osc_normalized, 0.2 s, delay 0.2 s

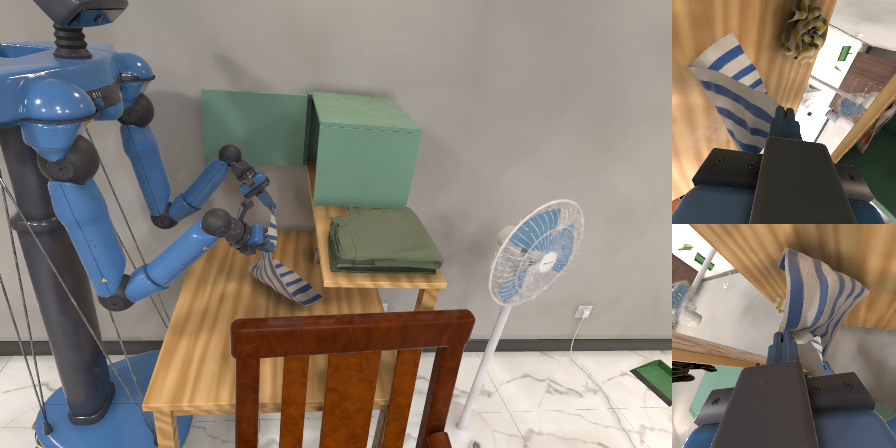R 506 -58 268, 57 53 -63, -82 36 -44, 2. L 504 212 270, 63 -5 -77, 77 5 63, 2. Base. Camera 528 -1119 932, 14 87 -47, 99 -10 10

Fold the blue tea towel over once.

[0.097, -0.111, 0.208, -0.029, -0.102, -0.082, 1.00, 0.085, -0.107, 0.206, -0.023, -0.132, 0.016, 0.99, 0.000, 0.000, 0.000]
